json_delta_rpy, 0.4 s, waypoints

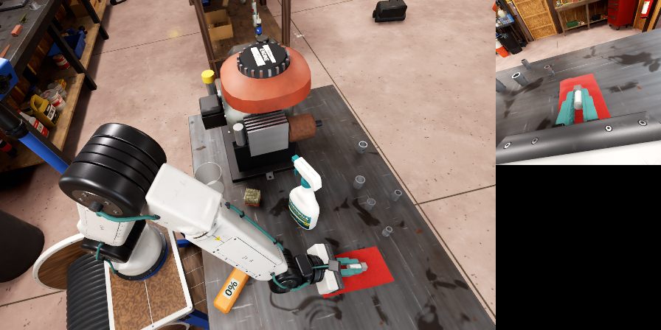R 801 -370 49, 86 -25 -44, -27 -96 1, 14. Camera 535 -453 795, 16 57 -81, 91 -40 -11

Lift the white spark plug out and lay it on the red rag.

{"arm": {"position": {"x": 0.3, "y": -0.3, "z": -18.0}, "rotation": {"roll": 1.3, "pitch": -0.2, "yaw": 0.1}, "grip": 0.09}}
